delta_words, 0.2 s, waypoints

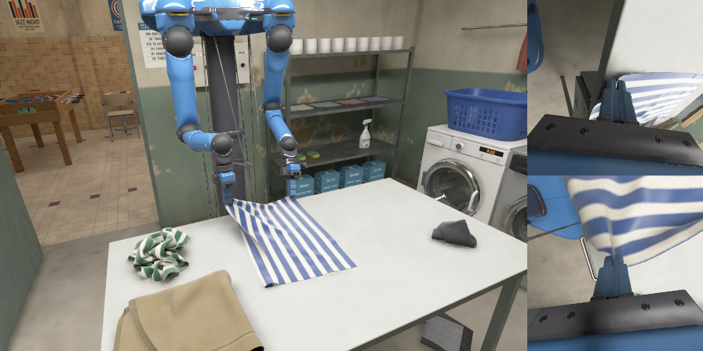R -156 536 1034, 0 100 0, 42 -1 -91, 2. L 107 603 1209, 4 85 -53, 44 -49 -75, 2. Base. Camera 1476, -1 39 92, 100 3 0

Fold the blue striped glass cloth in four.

R left 1 tipaway 0 close 2 L close 2 B500500500
